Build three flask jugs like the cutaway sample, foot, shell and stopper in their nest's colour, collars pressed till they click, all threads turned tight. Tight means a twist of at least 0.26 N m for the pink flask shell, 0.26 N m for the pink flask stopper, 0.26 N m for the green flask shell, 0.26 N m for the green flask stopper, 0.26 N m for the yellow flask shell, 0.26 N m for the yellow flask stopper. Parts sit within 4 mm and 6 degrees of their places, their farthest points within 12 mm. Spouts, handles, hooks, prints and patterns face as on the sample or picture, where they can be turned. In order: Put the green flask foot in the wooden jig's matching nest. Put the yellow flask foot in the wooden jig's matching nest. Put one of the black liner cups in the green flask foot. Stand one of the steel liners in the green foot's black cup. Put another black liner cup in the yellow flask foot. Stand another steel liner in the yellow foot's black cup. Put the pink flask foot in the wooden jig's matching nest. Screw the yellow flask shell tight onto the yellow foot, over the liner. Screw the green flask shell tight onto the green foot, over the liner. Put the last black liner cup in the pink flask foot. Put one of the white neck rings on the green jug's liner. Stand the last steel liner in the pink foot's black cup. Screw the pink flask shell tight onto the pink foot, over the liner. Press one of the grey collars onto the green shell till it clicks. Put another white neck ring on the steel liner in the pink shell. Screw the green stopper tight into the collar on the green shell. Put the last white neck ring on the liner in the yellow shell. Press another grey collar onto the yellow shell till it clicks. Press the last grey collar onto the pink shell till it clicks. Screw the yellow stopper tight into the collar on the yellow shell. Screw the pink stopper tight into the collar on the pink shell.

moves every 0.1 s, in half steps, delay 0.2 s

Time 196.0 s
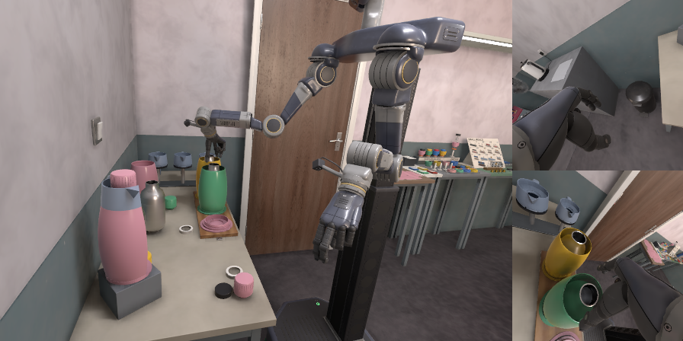C517 R455586576502600501535499594096t515487623i523604625m506607625r490540567l479538563e522539543 L548586389500600500559500581058t515490624i524416625m506416625r490460566l479461559e612555467

Rl500500498 B531500500
B540499499
B546499499
B549499500
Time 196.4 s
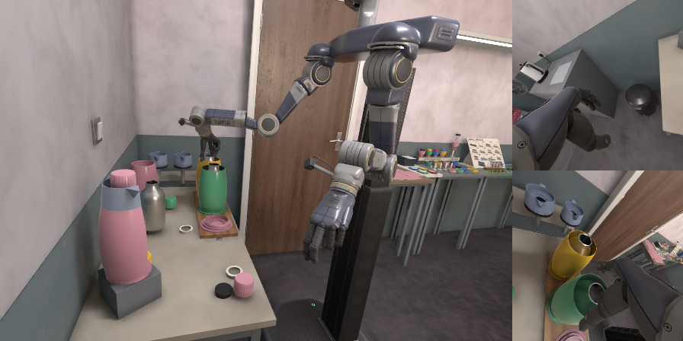C517 R446585574502600501535499594096t515488623i523604625m506607625r490540566l479539561e515539541 L540586386500600500559500581058t515490624i524416625m506416625r490460566l479461559e605555465

B548500500
B546500499
B540499499
B532499500
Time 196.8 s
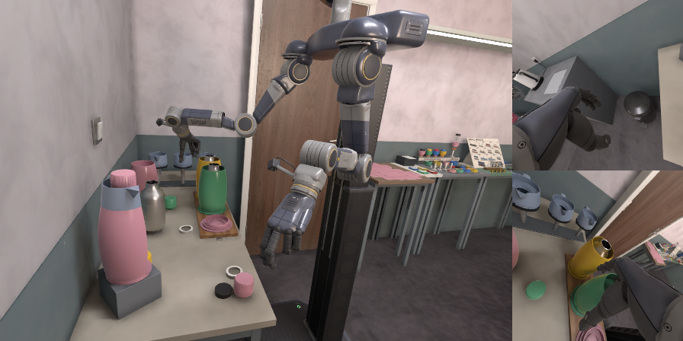C517 R424586568503600501535498593096t515488623i523604625m506607625r490540566l479539560e494539536 L517587381501600500559499581058t515490624i524416625m506416625r490460566l479461559e584555460

B522500500
B512500500
hold
hold
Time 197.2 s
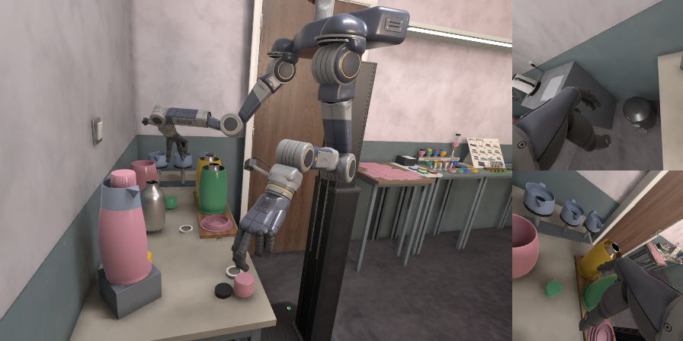C517 R411586565503600501536498593096t515488623i523604625m506607625r490540566l479539560e481539532 L504587378501600500559499581058t515490624i524416625m506416625r490460566l479461559e570555456

hold
hold
hold
hold
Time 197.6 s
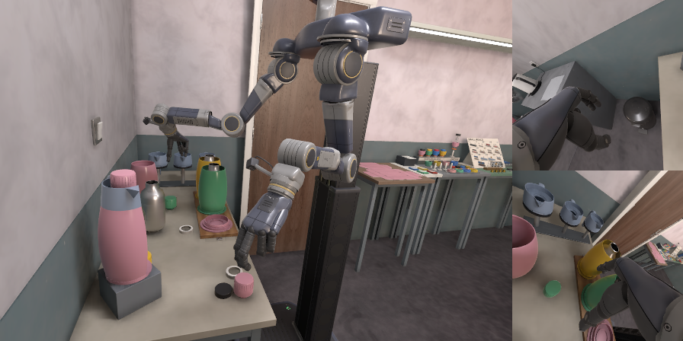C517 R413585566502600501536499593096t515488623i523604625m506607625r490540566l479539560e480539532 L506586378500600500559500581058t515490624i524416625m506416625r490460566l479461559e570555456

hold
R505498502
hold
Lt500501500i500499500m500499500
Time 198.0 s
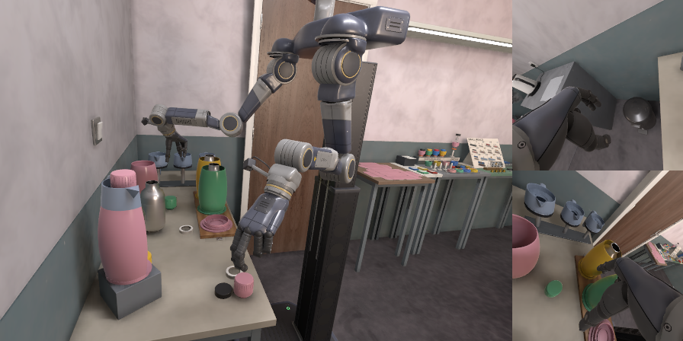C517 R411586565503600501536498593096t515488623i523604625m506607625r490540566l479539560e479539532 L504587378501600500559499581058t515490624i524416625m506416625r490460566l479461559e569555456

L499502503500504500500t500505500i500495500m500495500
L498508508500508500500
L495516516500516500500
L494526526500526500500
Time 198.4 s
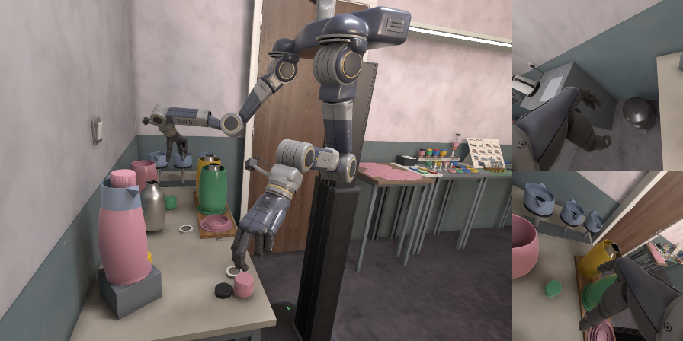C517 R412586565502600501536499593096t515488623i523604625m506607625r490540566l479539560e480539532 L505587378500600500560500580064t515492624i524413625m506413625r490460566l479461559e569555456

L493532532500534500500
L492534534501536502500
L492536534501536502500
L489536534500536500500
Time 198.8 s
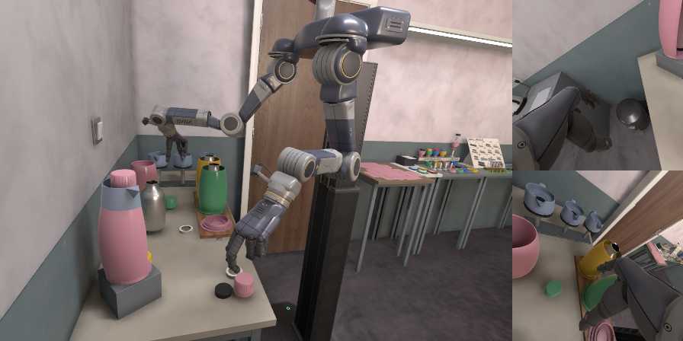C517 R412586565502600501536499593096t515488623i523604625m506607625r490540566l479539560e480539532 L503593384501600500576499565068t515494624i524412625m506412625r490460566l479461559e573554457

L489536534500536500500
L490534535500538500500
L492534534501536502500
L491534533501536502500
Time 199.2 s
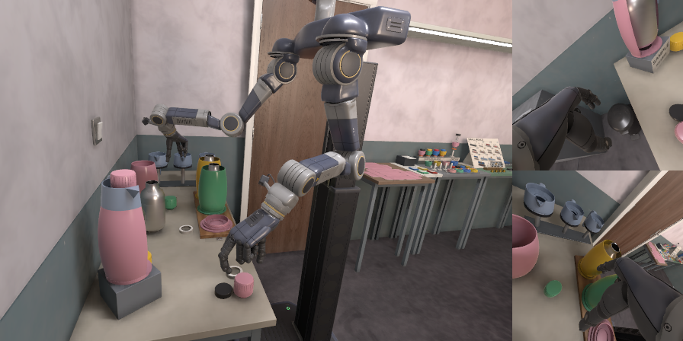C517 R412586565502600501536498593096t515488623i523604625m506607625r490540566l479539560e480539532 L500601391501600500591499542068t515494624i524412625m506412625r490460566l479461559e576553457

L491536533500536500500
L490536535500536500500
L490534535500536500500
L489534534501538502500
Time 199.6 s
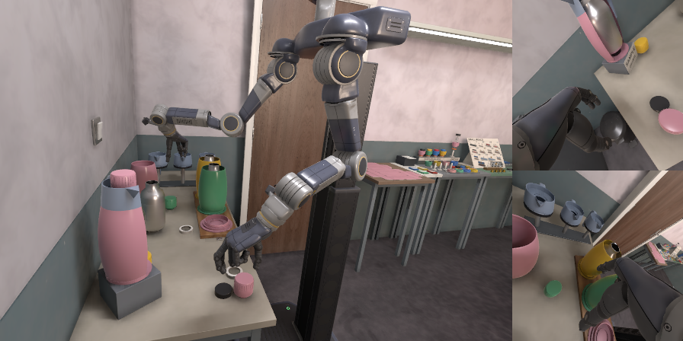C517 R412586565502600501536499593096t515488623i523604625m506607625r490540566l479539560e480539532 L498609399501600500599499515068t515494624i524412625m506412625r490460566l479461559e577553455

L490536535501538502500
L492534534500536500500
L492534534500536500500
L489534534500536500500
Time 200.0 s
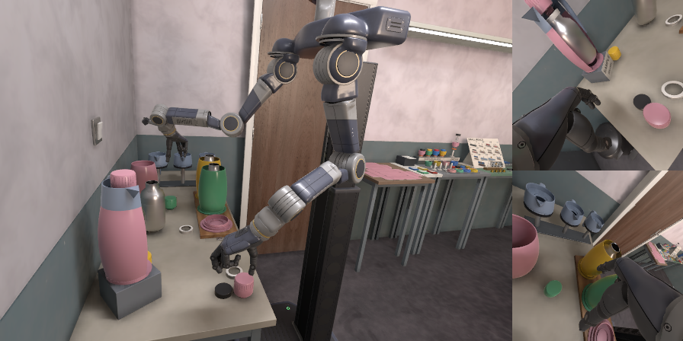C517 R412586565502600501536498593096t515488623i523604625m506607625r490540566l479539560e480539532 L495617407500600500599500486068t515494624i524412625m506412625r490460566l479461559e575554453

L489534534500536500500
L491534533500536500500
L492536534501536502500
L492536534501536502500
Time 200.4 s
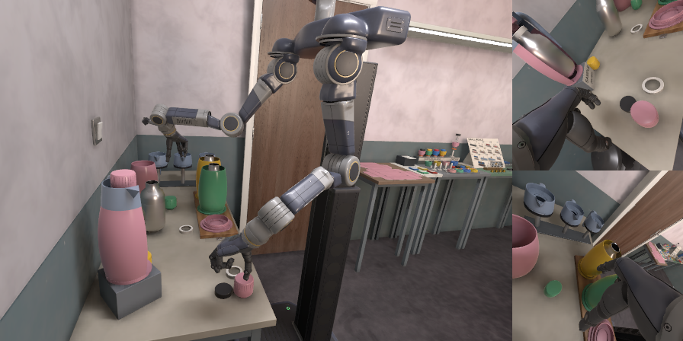C517 R412586565502600501536499593096t515488623i523604625m506607625r490540566l479539560e480539532 L493625414501600500591499459068t515494624i524412625m506412625r490460566l479461559e570555451

L489534534500536500500
L489534534500536500500
L491534533500536500500
L491534533500536500500
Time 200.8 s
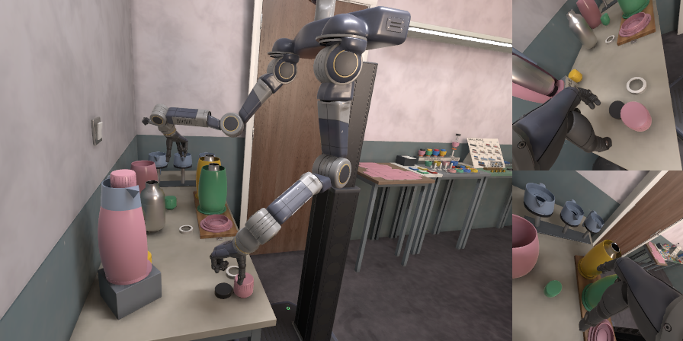C517 R412586565502600501536499593096t515488623i523604625m506607625r490540566l479539560e480539532 L490633422500600500577500436068t515494624i524412625m506412625r490460566l479461559e563556449

L490534535500538500500
L490534535500538500500
L493536529500530500500
L495538519500520500500
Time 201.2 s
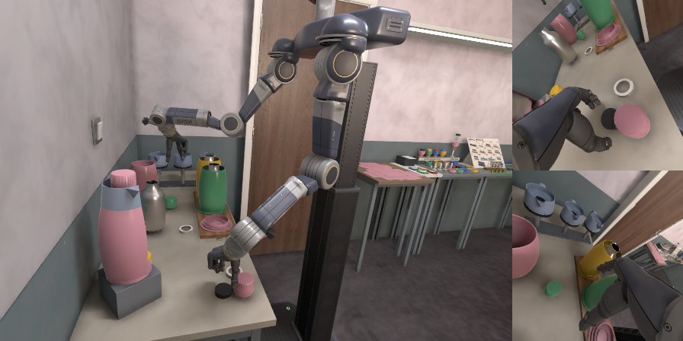C517 R412586565502600501536499593096t515488623i523604625m506607625r490540566l479539560e480539532 L487641429500600500555500416068t515494624i524412625m506412625r490460566l479461559e553557448

L497528511500512500500
L500512504
hold
R503498501
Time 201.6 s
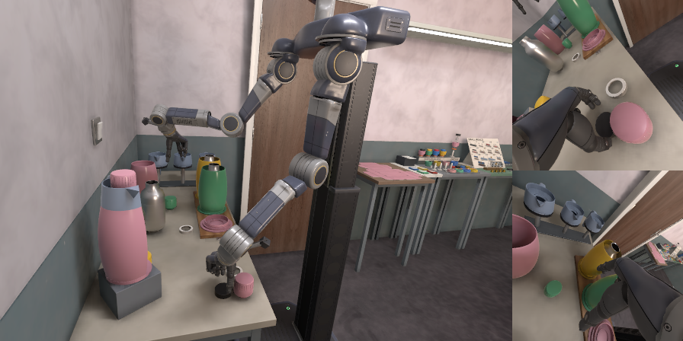C517 R412586565502600501536499593096t515488623i523604625m506607625r490540566l479539560e480539532 L486648433501600500543500410068t515494624i524412625m506412625r490460566l479461559e545557447

hold
hold
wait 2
L502500499
L501498497
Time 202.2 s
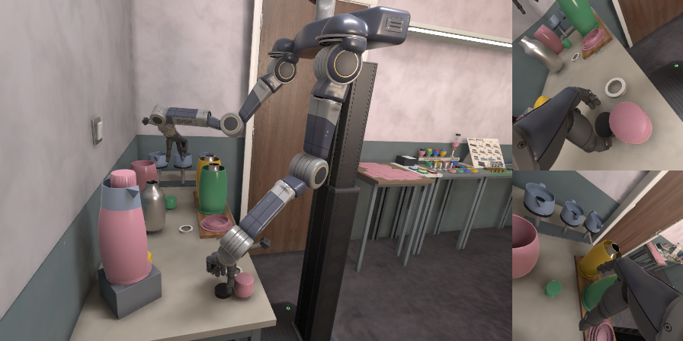C517 R412586565502600501536499593096t515488623i523604625m506607625r490540566l479539560e480539532 L486648433501600500543500410068t515494624i524412625m506412625r490460566l479461559e545557447

hold
hold
L503500501
L503508496
L501516493501500502500
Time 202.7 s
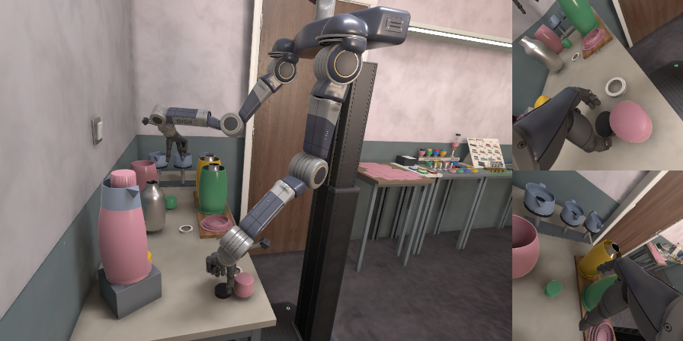C517 R412586565502600501536499593096t515488623i523604625m506607625r490540566l479539560e480539532 L486648433501600500543500410068t515494624i524412625m506412625r490460566l479461559e544557447

L499522494
L501524497
L502520499
L503512501
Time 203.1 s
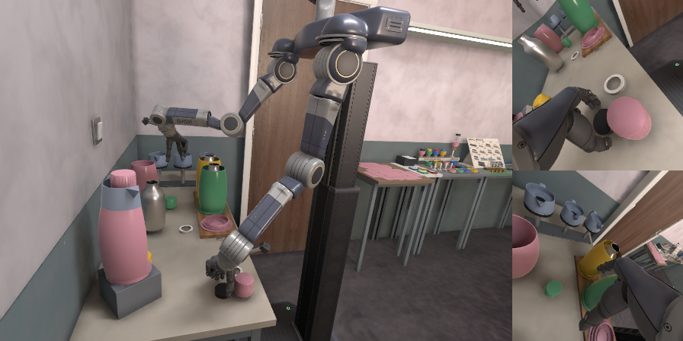C517 R412586565502600501536499593096t515488623i523604625m506607625r490540566l479539560e480539532 L486652432500600500543500410068t515494624i524412625m506412625r490460566l479461559e541556445

L503506501
hold
hold
Lt500495500i500504500m500504500
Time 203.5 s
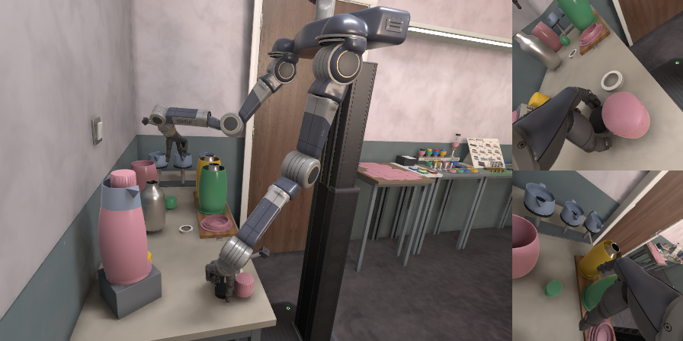C517 R412586565502600501536499593096t515488623i523604625m506607625r490540566l479539560e480539532 L486655431500600500543500410068t515494624i524412625m506412625r490460566l479461559e538555444

Lt500488500i500512500m500512500
Li500512500m500512500
Lt500496500i500502500m500501500
Lt501491499i499501499m500501499r500500498l500500498
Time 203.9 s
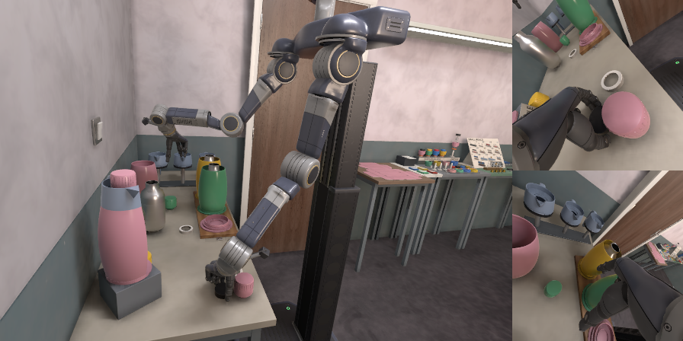C517 R412586565502600501536498593096t515488623i523604625m506607625r490540566l479539560e480539532 L486655431500600500543500410053t515487624i524419625m506419625r490460566l479461559e538555444

Lt501485498i499504499m500504499r500500497
Lt501487498i499506499m500506499l501500497
Lt501487499i499509500m500509499r500500497
Lr500500497l501499497
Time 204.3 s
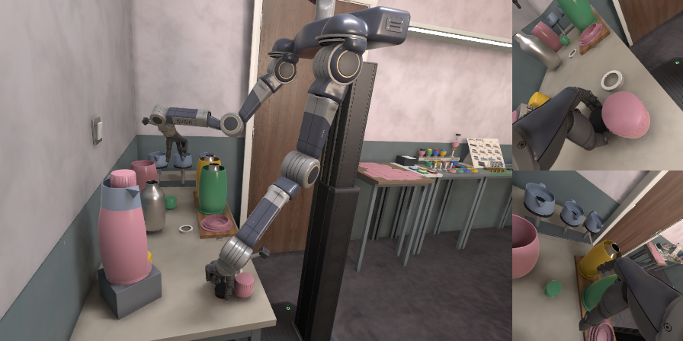C517 R412586565502600501536499593096t515488623i523604625m506607625r490540566l479539560e480539532 L486655431500600500543500410050t515484624i524419625m506419625r490460563l479461558e538555444

hold
Lt500485498i500507499m500507499r500500497l500500498
Rt500506501i501496500m500495500 L503496501l500500498
R503492498495498503500t500514501i501488500m500488500 L500488500r500499497l500500498
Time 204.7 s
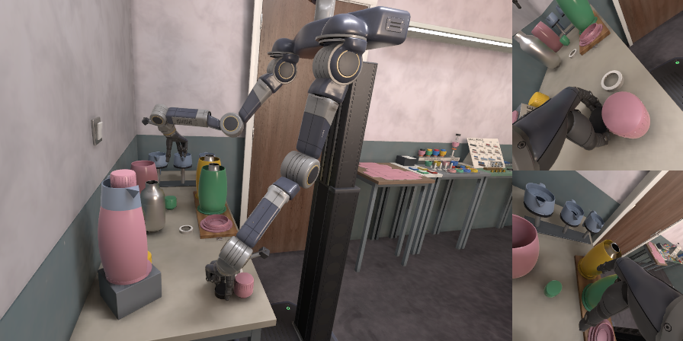C517 R412586565502600501536499593096t515488623i523604625m506607625r490540566l479539560e480539532 L486655431500600500543500410050t515486625i523421626m506421625r491460560l479460555e538555444

R506484494490494506500t500515501i500490500m500488500 L498476501
R512478484483490507500i500493499m500488500 L497458502
R516476475476488511500m500495500 L492442502t502485498r499499499l500499499
R517478465473484513500i500497500m500495500 L486434503504500500500
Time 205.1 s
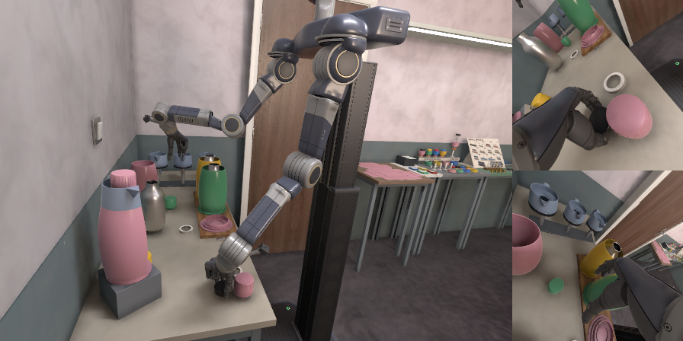C517 R412584564500600495533505594078t515501624i524592626m506595625r490540566l479539560e481540532 L485651431500600500543500410049t514485625i524421625m506420625r491459557l479460552e540556445

R517480461471482514500t500498498i500501500m500499500 L482430505510498501500
R518484458469484515500t500502501i500494500m500494500r500500499l500501499 L481430506515496503500r500499499l500499499
R518488458468484513500t500501500i500498500m500499500r500501500 L479432507522494502500
R518488458468482513500t500508500i500498500m500497500 L477432508526492501500
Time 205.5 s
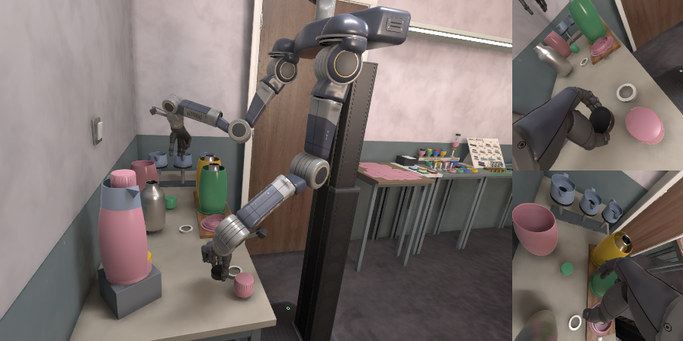C517 R415579555491596474519527594071t515504624i524591626m506589625r490540566l479539560e488545530 L482636433499600505544505410049t515485625i524421625m506420625r490458557l479459552e545557447

R518488458469484515500t500516499i499496500m500494499r500500497l500500497 L475432509528492500500
R518490458469484515500t500498500i500501500m500501500r500500501l500500501 L475434512528492500500
R517492456469482515500r500500501 L475436512529492502500
R517492456469484515500r500500502l500500502 L473436513529492502500
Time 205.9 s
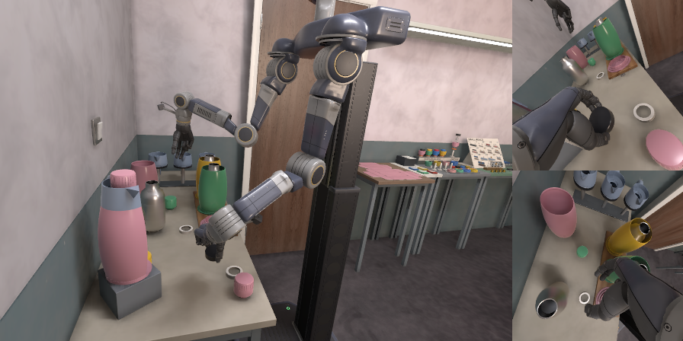C517 R418576545486586451504550587055t515515625i523585626m506583625r490540564l478539558e495548530 L476621435498597524549522416049t515485625i524421625m506420625r490458556l478458551e542556446

R518492455468484513500m500502500 L472436516529492502500
R517494456468482513500 L471436518529492502500e473494501
R517494456469482515500l501500500 L471438518527492503500
R517494456469484515500 L470440519527492503500
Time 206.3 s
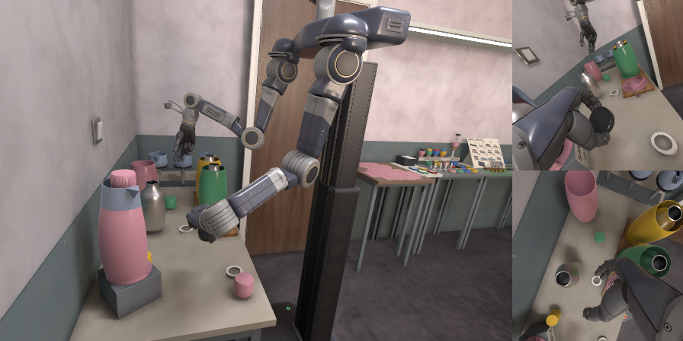C517 R422574534485570430486568572068t515505625i524588626m506588625r490540566l478539560e502551531 L470607439494589544553540426049t515485625i524421625m506421625r490458556l478458551e538555445

R517494456469484515500 L471440521529492502500
R517496456469484515500 L470440524529494502500
R516496454468482516500 L470442524528492500500
R516494454467482514500 L468444525528492500500
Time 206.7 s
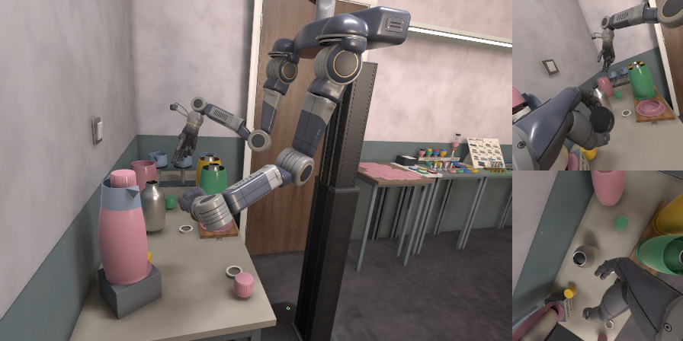C517 R425572523488551415470580552068t515505625i524588626m506588625r490540566l479539560e509554532 L463593445490578562556556439049t515485625i524421625m506421625r490458556l478458551e533554446

R516494454468484513500 L468446525529492502500
R515496453469484515500 L467446528529492502500
R515498453469484515500 L467446530527492503500
R515496453469484515500 L468448532527492503500
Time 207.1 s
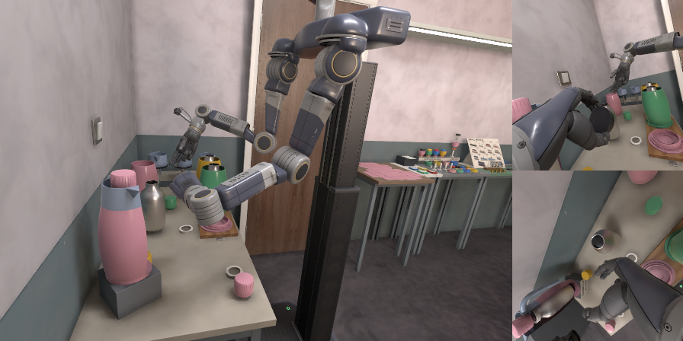C517 R428571512496528404455585527068t515505625i524588626m506588625r490540566l479539560e516555535 L455580451485563577559568456049t515485625i524421625m506421625r490458556l478458551e531553447

R516496452469484515500 L467452535529492502500
R516494452469482515500 L466454537529492502500
R515496453469482515500 L466458542527492503500
R514494451469484515500 L472468543524492502500
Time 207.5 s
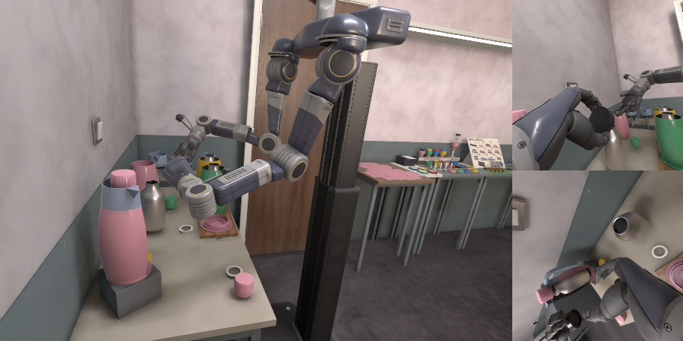C517 R431569501506505400443582500068t515505625i524588626m506588625r490540566l479539560e520556537 L447568458480545587560576475049t515485625i524421625m506421625r490458556l478458551e530553450

R514494451471484514500 L477480541522492502500e499496523
R515494450473486513500 L485492531516494500500
R515492453476488511500 L493498520510498501500
R514492455483490507500 L499500510
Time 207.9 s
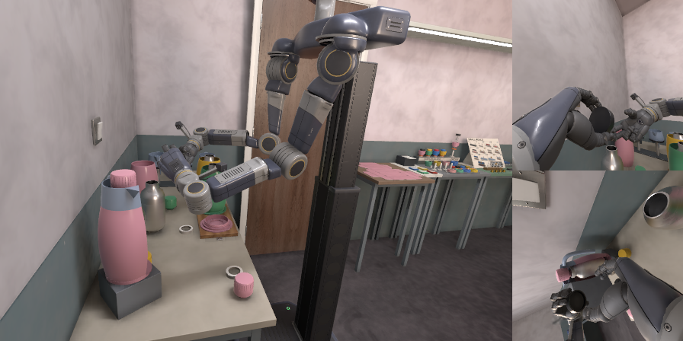C517 R434567490520483403436573474068t515505625i524588626m506588625r490540566l479539560e520556537 L440562468474529592560579492049t515485625i524421625m506421625r490458556l478458551e530552455

R512492461491494505500
R510494474497498502500
R508496486
R506496494
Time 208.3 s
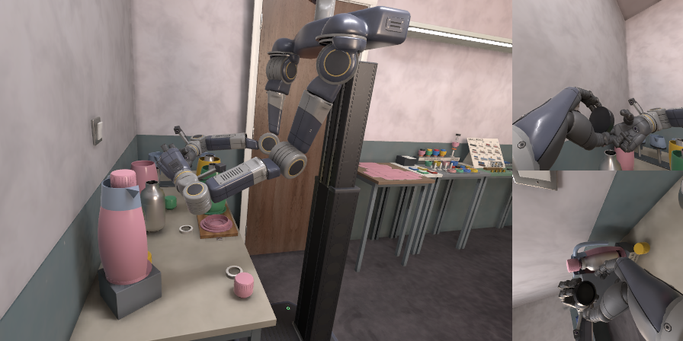C517 R437565481527474407435566463068t515505625i524588626m506588625r490540566l479539560e519556536 L439562470474526593560580495049t515485625i524421625m506421625r490458556l478458551e529552456

L503498501
hold
hold
hold
R502496492
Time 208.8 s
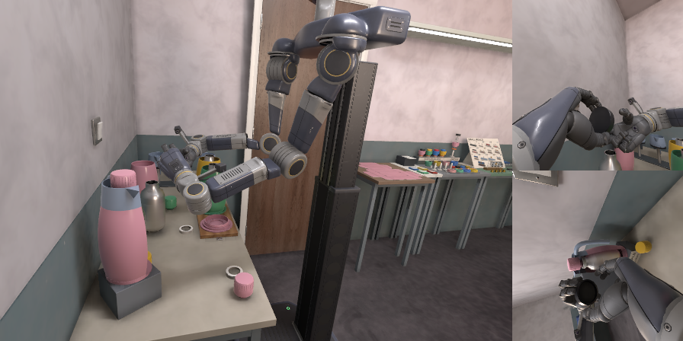C517 R437565480527474407435566463068t515505625i524588626m506588625r490540566l479539560e520556536 L439562470474526593560580494049t515485625i524421625m506421625r490458556l478458551e530552456

R503492485
R504490479
R507492475
R507494480
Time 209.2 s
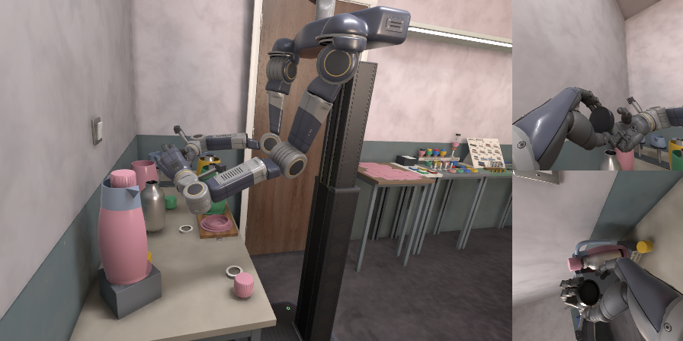C517 R437564478527474407435566463068t515505625i524588626m506588625r490540566l479539560e520556536 L439562470474526593560580494049t515485625i524421625m506421625r490458556l478458551e529552456

R507494487
hold
hold
R503500501t500502499i500497499m500496500
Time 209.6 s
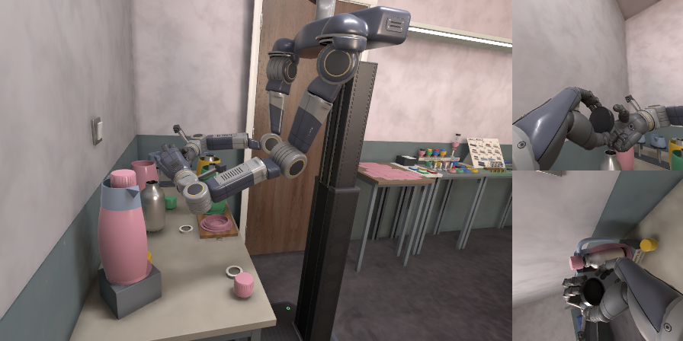C517 R438563474527474407435566463068t515505625i524588626m506588625r490540566l479539560e521556536 L439562469474526593560580495049t515485625i524421625m506421625r490458556l478458551e529552456

Rt500510499i500489499m500488500 Lt500485497m500507498r500499500
Rt500511500i500488500
Rt500503500i500498500m500499500
Rt500506500i500498500m500499500r500500499l500500499
Rt500511499i499496500m500496499r500500497l500500497
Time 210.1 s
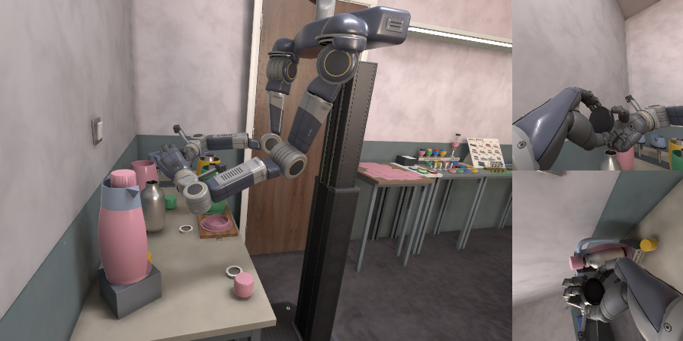C517 R438563474527474407435566463052t515512624i524579625m506579625r490540566l479539560e521556536 L439562470474526593560580494049t515485624i524421625m506420625r490457556l478458551e529552456

Rt500513499i499494500m500494499
Rt501513498i499492499m500493498r500500497l501500497
Rm500493499r500500497
Ri500492499r500500497l501501498
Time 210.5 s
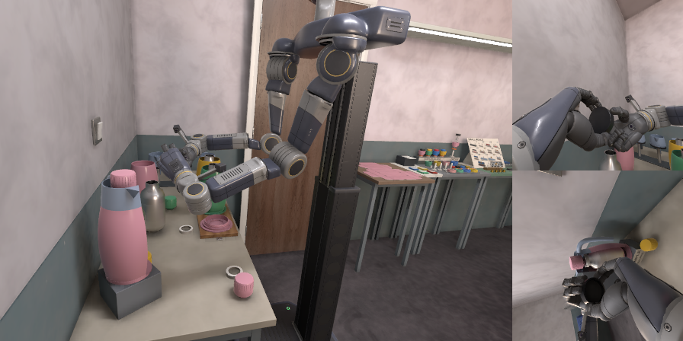C517 R438563474527474407435566463050t515515624i523579626m506579625r490540564l479539557e521556536 L439562469474526593560580495049t514485624i524421625m506420625r490457556l478458551e529552456

Rt501513498r500500497l500500498
Rr500500497l500500498 Lt502489499i499505500m500505499
Lt501496500i500502500m500502500
Rr500501498l500501498 Lt500501500i500499500m500499500
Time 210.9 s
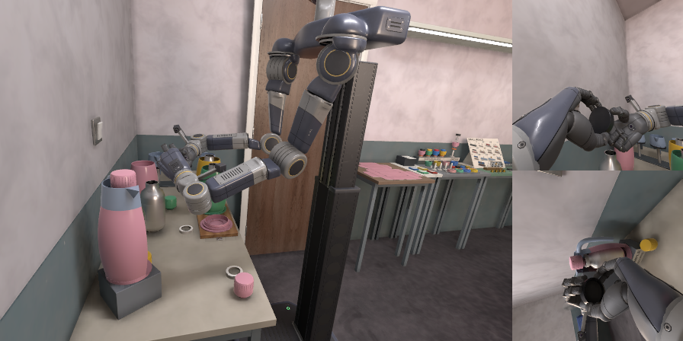C517 R438563474527474407435566463049t515514624i524578625m506578625r490540560l479540555e521556536 L439562470474526593560580495049t514485624i524421625m506420625r490457556l478458551e529552456

Lt500502500i500498500m500498500
Lt500503500i500497500m500497500
Rr499501499l500501499 Lt500504500i500496500m500496500
Lt500505500i500495500m500496500r500502503l500501504
Lt501504500l500501503
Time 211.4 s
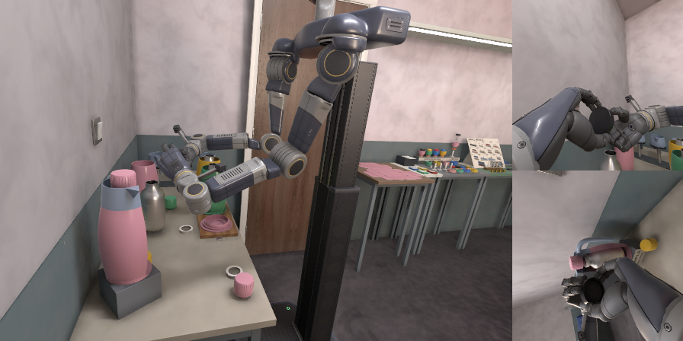C517 R438563474527474407435566463049t515515624i524578625m506578625r490541558l479541552e521556536 L439562470474526593560580494056t514488624i524418625m507417625r490457556l478458551e529552456

Rr500501499 Lr500502507l501502506
Lr500500504l500501503
Lr500500503l500500503
Lr500500502l500500502
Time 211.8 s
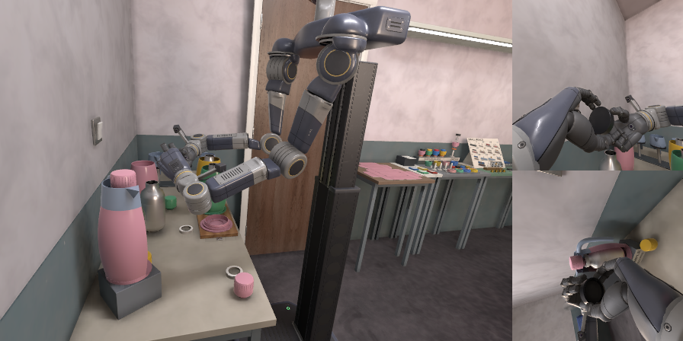C517 R438563474527474407435566463049t515515624i524578625m506578625r490542557l478542551e521556536 L439562470474526593560580494063t515493624i524414625m507414625r490459561l479460556e529552456

Ll501501502
Lr500500502l501500501
L503498498r500500502l501500501
R500502509 L506496490l500500501
R500506521 L509494483r500501501
R499512535505500502500 L512494473
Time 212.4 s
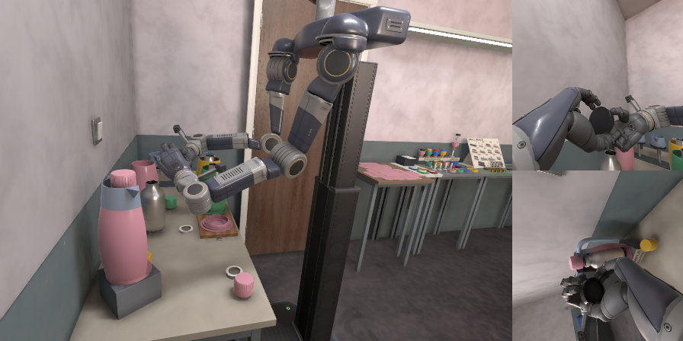C517 R438563474527474407435566463049t515515624i524578625m506578625r490542556l478542551e521556536 L439562469474526593560580494064t515493624i524414625m507414625r490459565l479461559e529552456

R501518547511500503500 L518494462500498500500
R505524554519502505500t502513499r500501499 L523492455498496497500
R511528556526502506500 L528494452493494492500
R516528553532502507500 L531498453487492489500
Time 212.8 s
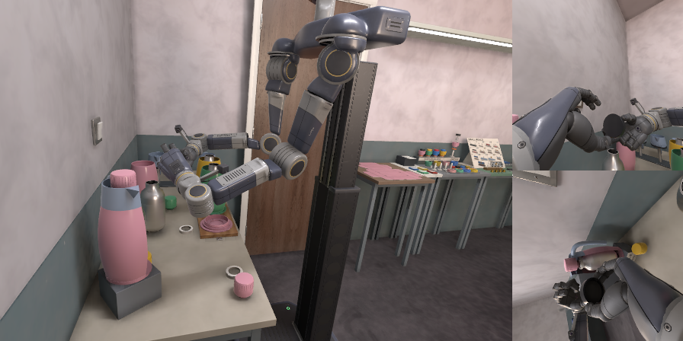C517 R438567482527480406434567467049t515515624i524578625m506578625r490542556l478542551e521556537 L442561462473526593560580495064t515493624i524414625m507414625r490460566l479461560e530552455

R519530551534502508500 L532498455485488486500
R520532548536502507500 L533500456481484483500
R520534548536502507500 L533502456480482481500
R522534547534502508500 L534502458479482480500
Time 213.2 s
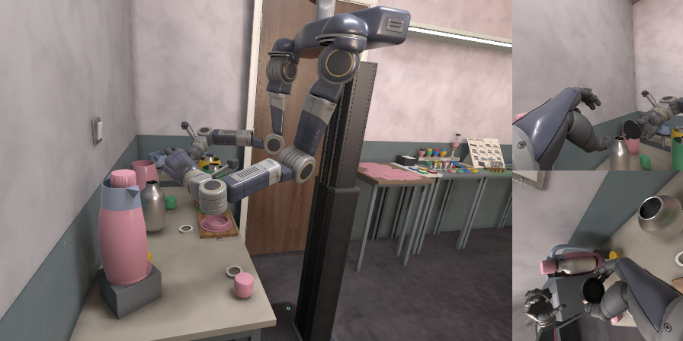C517 R441575494525505403430570485049t516514624i524578625m506578625r490543556l478542551e525557541 L448561451469538587568573492064t515493624i524414625m507414625r490460566l479461560e536554453

R525536544534502508500 L533502461479484480500
R525538541536502507500 L533504461480484481500
R525538541535502505500 L535506460480482481500
R524538539533502506500 L535508460480482481500
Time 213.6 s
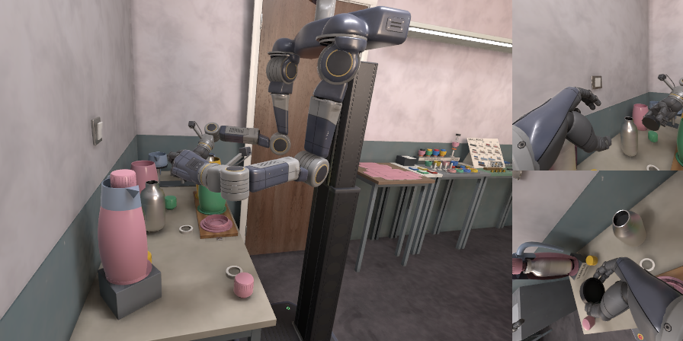C517 R446584504523533408426567506049t516514624i524578625m506578625r490543556l478542551e532557547 L455562441466557575580560491064t515493624i524414625m507414625r490460566l479461560e546556451

R526540538534502508500e535492547 L536508462479484480500
R527542535536502507500 L534510463479484480500
R526544534536502507500 L534512463478482480500
R526544534534502508500 L535512464478482480500
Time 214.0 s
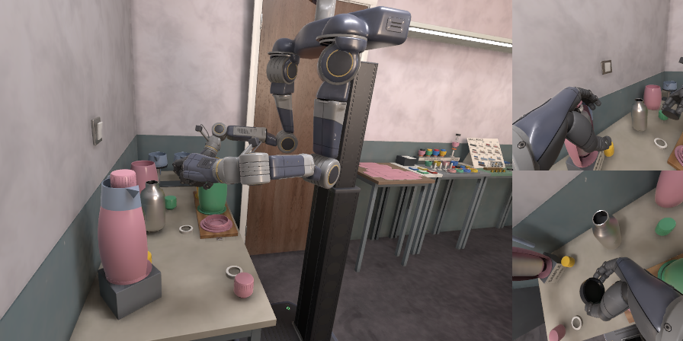C517 R451594514519557420423559524049t516514624i524578625m506578625r490543556l478542551e540555555 L462565432466573560589546494064t515493624i524414625m507414625r490460566l479461560e554557449

R527546531534502508500 L535512464479484480500
R526548529536504507500 L533514465480484481500
R526550529536504507500 L533516465480482481500
R525550527536502507500 L534516467479482480500
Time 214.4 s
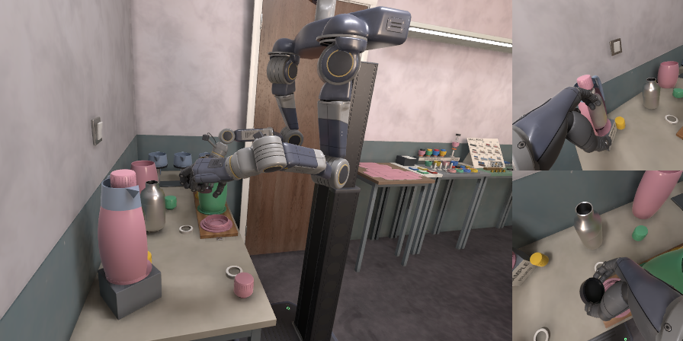C517 R456605521514577438420546540049t516514624i524578625m506578625r490543556l478542551e546552564 L470568423471586543595531500064t515493624i524414625m507414625r490460566l479461560e561557448

R523552524534502508500 L536516466479484480500
R523554524534502508500 L534518467479484480500
R523554521536502507500 L534520467479482480500e533494489
R520556519536502507500 L532520468478482480500e532492487
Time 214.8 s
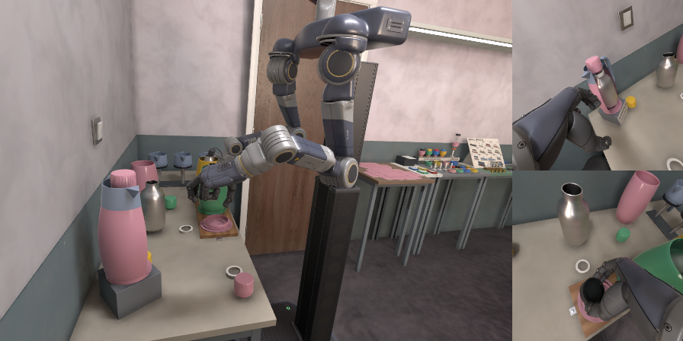C517 R461618528508592461419529552049t516514624i524578625m506578625r490543556l478542551e548550569 L477572414481595525598517510064t515493624i524414625m507414625r490460566l479461560e567556447

R518558515534502508500 L532522468479484482500e527492492
R516560512532502507500 L530520472481486483500e523494492
R513560511528502505500 L524520477484486484500
R508554507521502504500t500514498 L514516488489490488500
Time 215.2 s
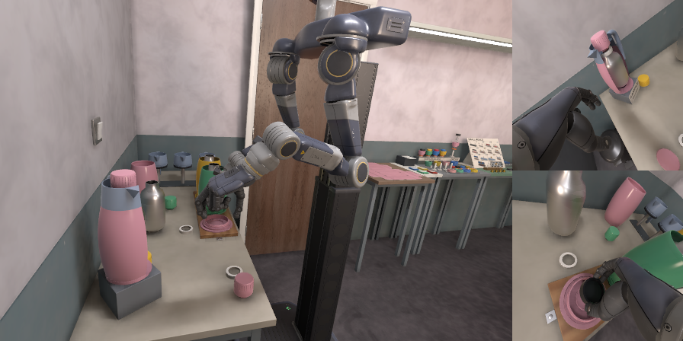C517 R465631532503599486419510558049t516514624i524578625m506578625r490543556l478542551e547551568 L485578406493599508598505521064t515493624i524414625m507414625r490460566l479461560e574554445

R505548504511502503500 L509512495494494494500
R504534503505500502500 L504506500496498497500
R504518503 L503502501
R501508502
